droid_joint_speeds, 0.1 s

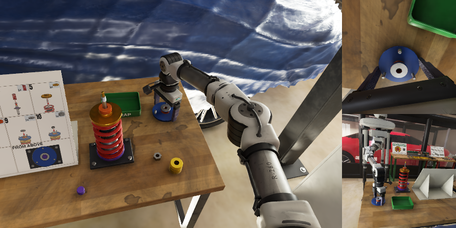R joints 32 85 -102 42 96 -78 84, 918 -125 755, 1 1 -100, 96 28 1, 100. Torso joints 606. Camera 321 185 1446, 60 -34 -73, -40 -91 10

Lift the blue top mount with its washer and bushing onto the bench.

[0.00, 0.00, 0.00, 0.00, 0.00, 0.00, 0.00, 0.00, 0.000]
